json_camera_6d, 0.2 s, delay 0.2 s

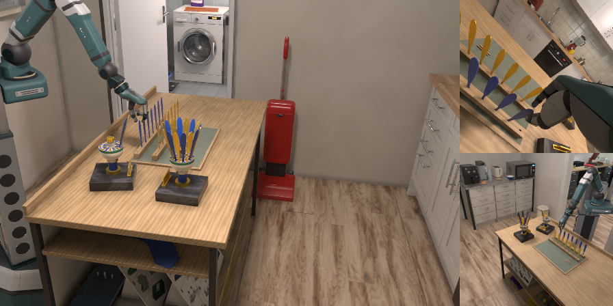R -384 -142 1875, -1 91 41, 99 8 -15, 7, tips 15 31 124, 16 63 126, 6 44 74. Base. Camera 882, 3 -89 -45
{"arm": {"position": [-0.384, -0.142, 1.875], "rotation": [0.169, -0.401, 0.900, 0.986, 0.081, -0.149], "gripper": 0.007, "thumb": [0.015, 0.031, 0.124], "index": [0.016, 0.063, 0.126], "middle": [0.006, 0.044, 0.074]}, "base": [0.000, 0.000, 0.000]}

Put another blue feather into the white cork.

{"arm": {"position": [-0.384, -0.132, 1.880], "rotation": [0.169, -0.401, 0.900, 0.985, 0.081, -0.149], "gripper": 0.005, "thumb": [0.015, 0.032, 0.124], "index": [0.016, 0.062, 0.125], "middle": [0.006, 0.044, 0.074]}, "base": [0.000, 0.000, 0.000]}
